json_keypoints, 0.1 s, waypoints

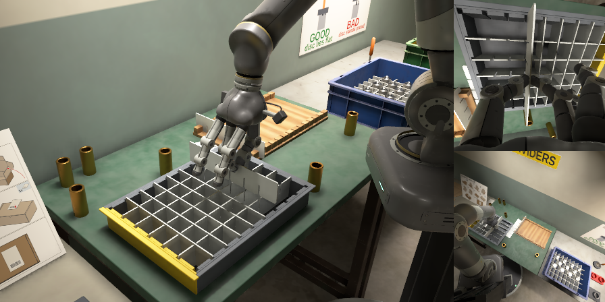R 461 -17 978, 9 14 -99, 61 78 16, 0, tips 0 -11 175, 30 94 176, 0 8 177, -30 95 176. Base. Camera 433 822 1501, 5 -86 -51, -100 -7 2
{"arm": {"points": [449.8, -32.8, 1096.4, 454.7, -24.3, 976.4, 466.9, -8.8, 979.6], "thumb": [0.0, -10.8, 174.8], "index": [30.3, 94.3, 175.9], "middle": [0.0, 8.4, 176.9], "ring": [-30.3, 94.9, 176.0]}, "base": [0.0, 0.0, 0.000]}

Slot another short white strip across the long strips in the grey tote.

{"arm": {"points": [448.9, -32.7, 1096.4, 454.9, -24.6, 976.4, 467.0, -9.0, 979.7], "thumb": [0.0, 10.6, 163.2], "index": [30.3, 94.4, 175.8], "middle": [0.0, -22.6, 158.5], "ring": [-30.3, 95.0, 176.0]}, "base": [1.2, 0.0, 0.000]}
